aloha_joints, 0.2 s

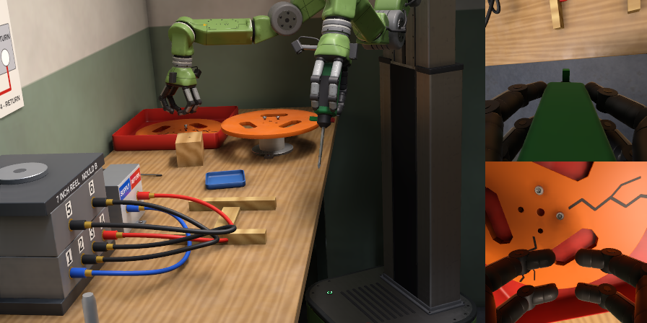R joints 14 -7 54 47 150 103 7, 541 -306 80, 16 -1 -99, -59 80 -10, 17, tips 19 -17 131, 18 16 131, -18 16 131, -18 -16 131. L joints 42 -17 64 74 40 -119 49, 443 523 251, 32 28 -91, -56 -71 -42, 35, tips 19 25 146, 18 -26 146, -18 -25 146, -18 24 146. Torso joints 813. Base. Camera 1111 1886 617, -31 -90 -30, -93 35 -7
[0.734, -0.293, 1.123, 1.291, 0.701, -2.070, 0.858, 0.28, 0.019, 0.025, 0.146, 0.018, -0.026, 0.146, -0.018, -0.025, 0.146, -0.018, 0.024, 0.146, 0.253, -0.126, 0.943, 0.824, 2.618, 1.791, 0.120, 0.13, 0.019, -0.017, 0.131, 0.018, 0.016, 0.131, -0.018, 0.016, 0.131, -0.018, -0.016, 0.131, 0.813, 0.000, 0.000, 0.000]

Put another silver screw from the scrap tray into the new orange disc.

[0.734, -0.294, 1.126, 1.290, 0.703, -2.074, 0.860, 0.16, 0.017, -0.010, 0.129, 0.022, 0.023, 0.117, -0.014, 0.023, 0.117, -0.014, -0.023, 0.117, 0.294, 0.003, 0.835, 0.707, 2.622, 1.782, 0.174, 0.13, 0.019, -0.017, 0.131, 0.018, 0.016, 0.131, -0.018, 0.016, 0.131, -0.018, -0.015, 0.131, 0.813, 0.000, 0.000, 0.000]
